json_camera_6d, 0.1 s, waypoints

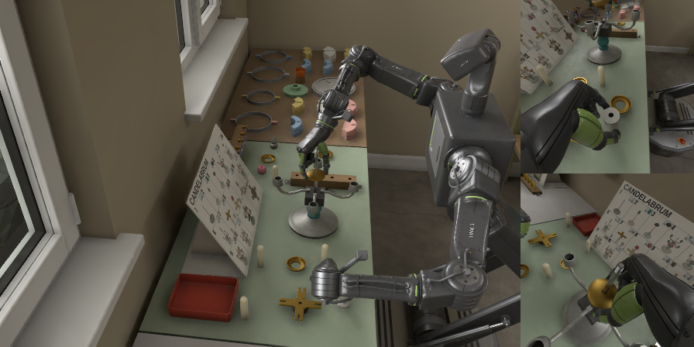R 166 -1 1597, 15 95 27, -93 23 -30, 34, tips 16 12 124, 14 77 125, 7 45 63, -10 43 55, -22 42 51. L 220 291 1381, 51 56 65, 38 53 -76, 24, tips 15 -20 125, 15 -74 125, 6 -43 75, -10 -41 66, -21 -39 60. Base. Camera 1106, -2 -82 -57
{"right": {"position": [0.166, -0.001, 1.597], "rotation": [0.345, 0.209, -0.915, -0.927, 0.229, -0.297], "gripper": 0.034, "thumb": [0.016, 0.012, 0.124], "index": [0.014, 0.077, 0.125], "middle": [0.007, 0.045, 0.063], "ring": [-0.010, 0.043, 0.055], "little": [-0.022, 0.042, 0.051]}, "left": {"position": [0.220, 0.291, 1.381], "rotation": [0.771, -0.634, -0.061, 0.376, 0.529, -0.761], "gripper": 0.024, "thumb": [0.015, -0.020, 0.125], "index": [0.015, -0.074, 0.125], "middle": [0.006, -0.043, 0.075], "ring": [-0.010, -0.041, 0.066], "little": [-0.021, -0.039, 0.060]}, "base": [0.000, 0.000, 0.000]}

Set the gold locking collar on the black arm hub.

{"right": {"position": [0.166, 0.035, 1.622], "rotation": [0.345, 0.209, -0.915, -0.927, 0.228, -0.297], "gripper": 0.020, "thumb": [0.015, 0.030, 0.122], "index": [0.017, 0.059, 0.122], "middle": [0.007, 0.045, 0.063], "ring": [-0.011, 0.044, 0.055], "little": [-0.022, 0.042, 0.051]}, "left": {"position": [0.220, 0.291, 1.381], "rotation": [0.771, -0.634, -0.061, 0.376, 0.529, -0.761], "gripper": 0.024, "thumb": [0.015, -0.019, 0.124], "index": [0.015, -0.074, 0.125], "middle": [0.006, -0.043, 0.074], "ring": [-0.010, -0.041, 0.067], "little": [-0.021, -0.039, 0.059]}, "base": [-0.001, 0.000, 0.000]}
